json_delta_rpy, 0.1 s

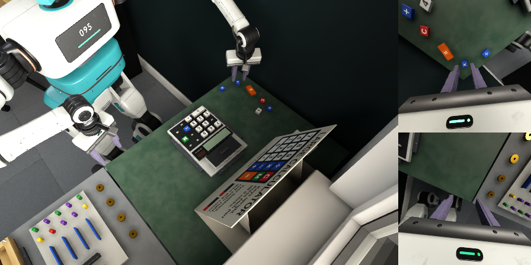R 320 -220 87, 0 0 -100, 0 -100 0, 70. L 530 358 43, -11 16 -98, -81 -59 0, 35. Base. Camera 830 -403 905, -30 43 -85, 85 52 -3

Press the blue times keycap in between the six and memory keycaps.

{"left": {"position": {"x": 0.1, "y": 0.2, "z": -6.3}}}
